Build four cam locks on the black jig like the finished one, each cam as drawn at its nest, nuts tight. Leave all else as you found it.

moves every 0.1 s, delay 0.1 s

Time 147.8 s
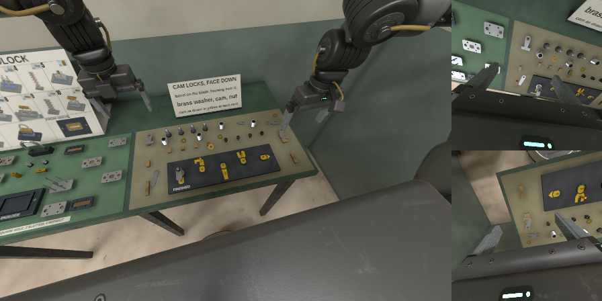C556 R561595342500600500403500475110e619518328 L430587346500600500597500525110e394507298 E486556

hold
R500498500 L500498500
R500495500e500495500 L500495500e500495500
R500489500e500489500 L500489500e500489500
R500484499e500484500 L500484499e500484500
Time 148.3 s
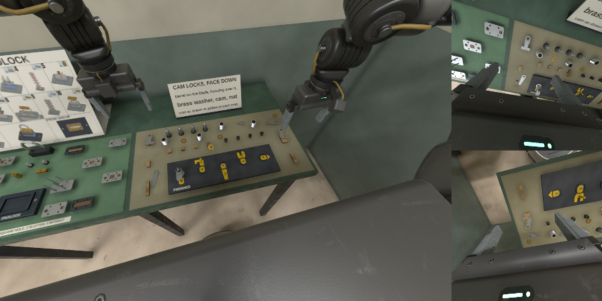C556 R561595342500600500403500475110e619519328 L430587346500600500597500525110e394507297 E486556

R500480499e500481500 L500480499e500481500
R500476500e500478499 L500476499e500478499
R500475500e500478499 L500476500e500477499
R500477500e500478500 L500477500e500478500
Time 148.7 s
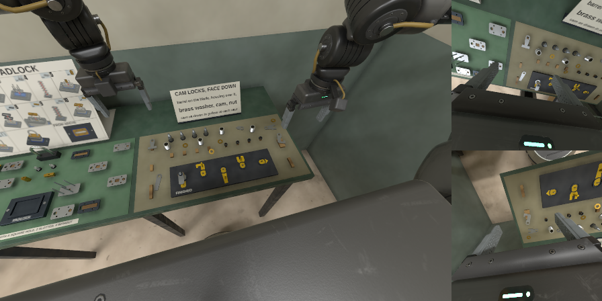C556 R561594342500600500403500475110e619519328 L430585346500600500597500525110e395507297 E486556

R500477500e500477500 L500477500e500477500
R500478500e500478500 L500478500e500478500
R500478499e500478500 L500478500e500479500
R500479499e500479500 L500478500e500479500
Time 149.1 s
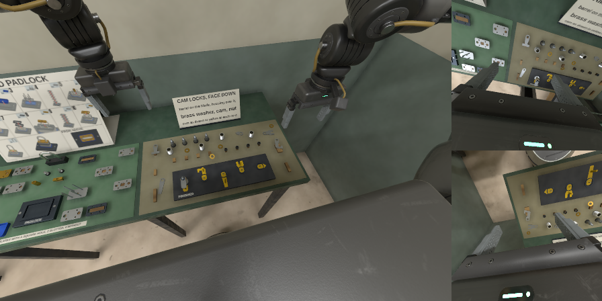C556 R561594342500600500403500475110e619519328 L430585346500600500597500525110e395507297 E486556

R500480500e500479500 L500480500e500479500
R500479500e500479500 L500479500e500479500
R500480500e500480500 L500480499e500480500
R500481500e500481500 L500481499e499481500
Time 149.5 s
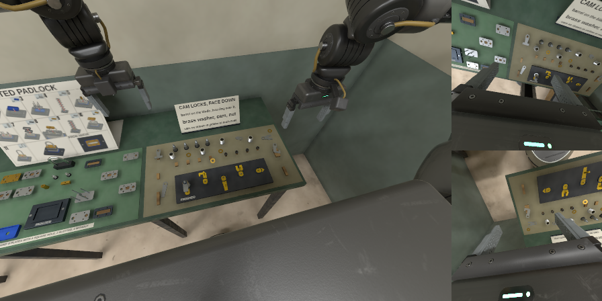C556 R561594342500600500403500475110e619518328 L430585346500600500597500525110e395507297 E486556

R500480500e500480500 L499480500e500480500
R500479500e500480500 L499479500e500479500
R500479500e500479500 L500479500e500479500
R500479499e500479500 L500479500e500479500
